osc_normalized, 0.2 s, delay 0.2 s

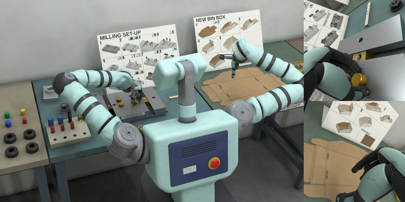R 420 -391 201, 1 0 -100, 81 -58 1, 29, tips 13 11 104, 13 68 105, 5 36 62. L 521 47 62, 1 1 -100, -64 77 0, 26, tips 13 -20 104, 20 -59 105, 5 -59 105. Base. Camera -820 530 1135, 74 -31 -60, -36 -93 4

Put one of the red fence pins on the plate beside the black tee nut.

[0.000, 0.000, 0.000, 0.000, 0.000, 0.000, 0.28, 0.000, 0.000, 0.000, 0.000, 0.000, 0.000, 0.000, 0.000, 0.000, -0.001, 0.006, 0.060, 0.000, 0.000, 0.000, 0.26, -0.001, -0.013, 0.000, 0.000, 0.000, 0.000, 0.000, 0.000, 0.000, 0.000, 0.000, 0.000]
